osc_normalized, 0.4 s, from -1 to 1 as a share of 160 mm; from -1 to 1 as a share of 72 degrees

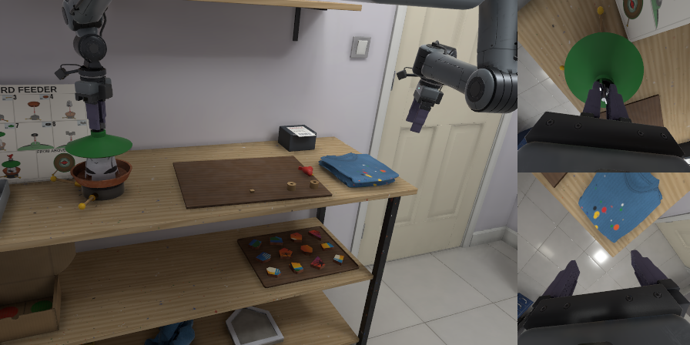R 248 -308 232, 9 13 -99, 88 -48 2, 94. L 392 631 210, 0 0 -100, 83 -55 0, 16. Base. Camera -780 553 576, 86 -30 -40, -30 -95 7

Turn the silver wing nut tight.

[0.000, 0.000, 0.000, 0.000, 0.000, 0.000, -1.00, 0.000, 0.000, 0.000, 0.000, 0.000, -0.009, 0.02, 0.000, 0.000, 0.000]
